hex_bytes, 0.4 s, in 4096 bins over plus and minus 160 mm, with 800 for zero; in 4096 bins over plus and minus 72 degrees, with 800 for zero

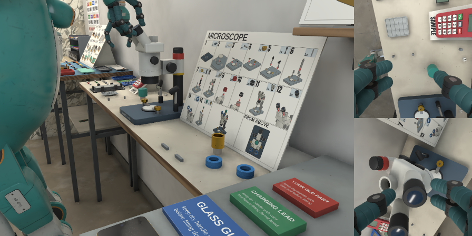R -126 7 916, 48 84 26, -46 49 -74, 44, tips 0 -31 145, 12 30 147, -12 30 147. L -239 76 1232, -1 100 0, 94 1 33, 51, tips 0 35 146, 12 -34 146, -12 -33 146. Base. Camera 305, 0 31 95, 100 0 0

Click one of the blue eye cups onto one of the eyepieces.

96593C7B579082388E9908007CF800800821801800825801800800800800800800963800800800800800800800800800800800800
